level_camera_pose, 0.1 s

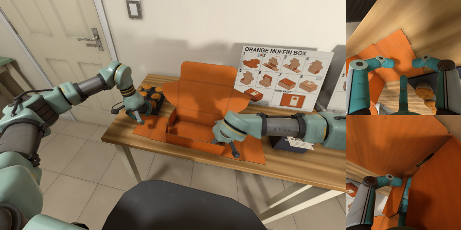R 215 509 399, 13 84 52, -97 -1 25, 1, tips 0 -11 132, 7 5 132, -5 4 131. L -144 486 473, 24 97 -7, -93 25 27, 40, tips 0 28 133, 24 -14 133, -24 -14 132. Base. Head 14 44. Camera 522, 0 70 72, 100 0 0
R554627350513584552403499525001t500500500i500500500m500500500 L464622368524597493407525527040t500500500i500500500m500500500 B500500500 E500500

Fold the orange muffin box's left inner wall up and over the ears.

R554630350514583554403500525000t500505498i494495495m506495495 L461627369518598495406519527040i500501500
